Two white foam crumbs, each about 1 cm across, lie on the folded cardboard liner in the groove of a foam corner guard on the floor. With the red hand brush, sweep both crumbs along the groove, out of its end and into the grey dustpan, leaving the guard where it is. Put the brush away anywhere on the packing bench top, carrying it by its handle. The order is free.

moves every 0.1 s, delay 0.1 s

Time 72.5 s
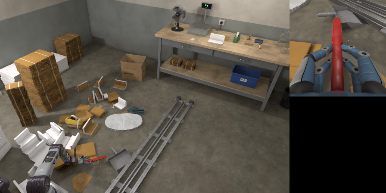C537 R347999623574558534543500409015t518484646i518515646m482504645r482495646e304895564

R503500507i497458471 B500507500
R503500507i497458471 B500507500
R504500505i497458471 B500507500
R503499505i497458471 B500507500
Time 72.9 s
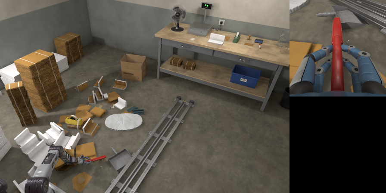C537 R347999623574558534543500410015t518484646i518515646m482504645r482495646e304897561

R503499505i497458471 B500506500
R503500504i497458471 B500505500
R503500504i497458471 B500505500
R502499505i497458471 B500504500
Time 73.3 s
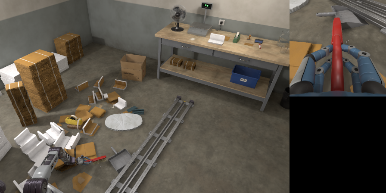C537 R348999623574558534543500409015t518484646i518515646m482504645r482495646e304898558

R501499504i497458471 B500504500
R501499503i497458471 B500503500
R501499502i497458471 B500503500
R501499502i497458471 B500502500
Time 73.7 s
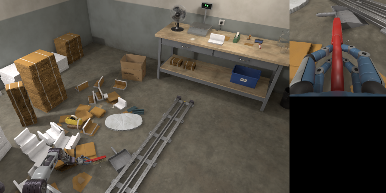C537 R347999623574558534543500409015t518484646i518515646m482504645r482495646e304899556

Ri497458471 B500502500
R500500501i497458471
Ri497458471
Ri497458471
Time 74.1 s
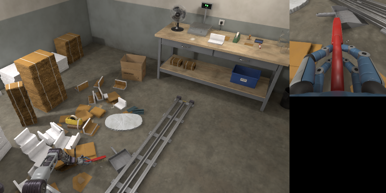C537 R347999623574558535543500410015t518484646i518515646m482504645r482495646e304899555

Ri497458471
Ri497458471
Ri497458471
Ri497458471
Ri497458471
Ri497458471
Ri497458471
Ri497458471
Ri497458471
R500500499i497458471
R501500494500497499500i497458471
R502501487500492499500i497458471
R504503477501487499500i497458471
R505505469501483499500i497458471
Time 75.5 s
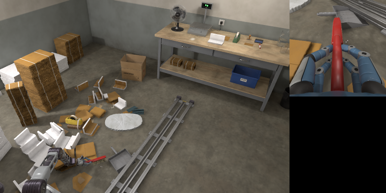C537 R348999620572558539548499412015t518484646i518515646m482504645r482495646e304897556

R506506466501482499500i497458471
R505506466501481500500i497458471
R505506466500481500500i496458471
R505506468501481499500i496458471
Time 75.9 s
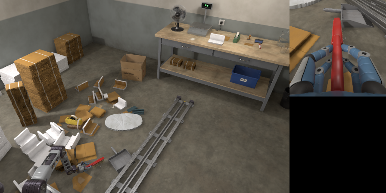C537 R350999607559557557569500428015t518484646i518515646m482504645r482495646e312892558

R506507469501482499500i496458471
R506508472501484500500i496458471
R506510482501490500500i496458471
R508511490i496458471
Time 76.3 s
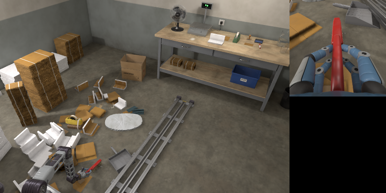C537 R352999594542557570586500448015t518484646i518515646m482504645r482495646e326894556

R514507491i496458471
R521502488i496458471
R530500484501499500500i496458471
R536500480500498500500i496458471
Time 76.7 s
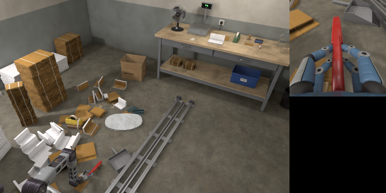C537 R358999589540556572587500451015t518484646i518515646m482504645r482495646e335898553

R540500478i496458471
R542499478i496458471
R542500477i496458471
R540500478i496458471
